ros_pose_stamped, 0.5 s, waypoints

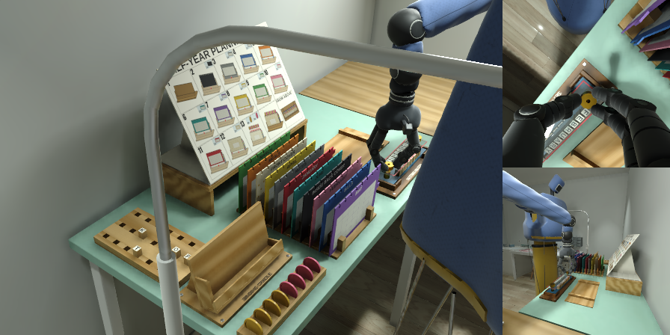R 540 -226 75, 0 1 -100, 53 85 1, 14, tips 0 -19 176, 15 18 177, -15 18 177. Base. Camera -278 716 856, 71 -44 -56, -53 -85 0
pose: {position: {x: 0.5396, y: -0.2258, z: 0.0746}, orientation: {x: -0.275, y: -0.961, z: -0.003, w: 0.002}}
gripper: {position: 0.0143}
thumb: {thumb_x: 0.0000, thumb_y: -0.0188, thumb_z: 0.1756}
index: {index_x: 0.0152, index_y: 0.0178, index_z: 0.1771}
middle: {middle_x: -0.0152, middle_y: 0.0183, middle_z: 0.1770}
base: {forward: 0.0000, left: 0.0000, turn_left: 0.000}

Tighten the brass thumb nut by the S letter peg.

pose: {position: {x: 0.5386, y: -0.2229, z: 0.0742}, orientation: {x: -0.672, y: -0.741, z: -0.001, w: 0.003}}
gripper: {position: 0.0001}
thumb: {thumb_x: 0.0000, thumb_y: -0.0038, thumb_z: 0.1696}
index: {index_x: 0.0152, index_y: 0.0063, index_z: 0.1731}
middle: {middle_x: -0.0152, middle_y: 0.0068, middle_z: 0.1730}
